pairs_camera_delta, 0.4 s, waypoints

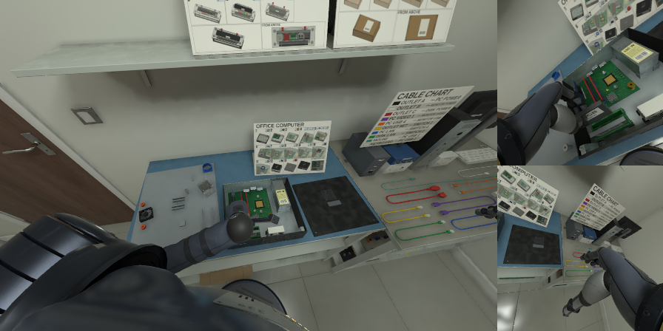R 513 148 338, 0 65 76, 37 -71 60, 96, tips 15 -12 123, 21 106 124, 4 106 125, -13 107 122, -28 104 102. L -24 212 658, 0 65 76, 15 75 -64, 5, tips 14 -36 124, 24 -55 125, 6 -56 125, -10 -43 56, -22 -42 51. Base. Camera 788, 0 -65 -76

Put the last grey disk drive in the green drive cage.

R: position x=+0 y=+0 z=+0 | L: position x=+14 y=+24 z=+17 rotation rx=+0.0 ry=+0.3 rz=+0.4 grip=-5 thumb thumb_x=+3 thumb_y=-20 thumb_z=-8 index index_x=-2 index_y=+10 index_z=-4 middle middle_x=-1 middle_y=+10 middle_z=-5 ring ring_x=+0 ring_y=+0 ring_z=-1 little little_x=+1 little_y=+1 little_z=+1 | base forward=+0 left=+0 turn_left=+0.0
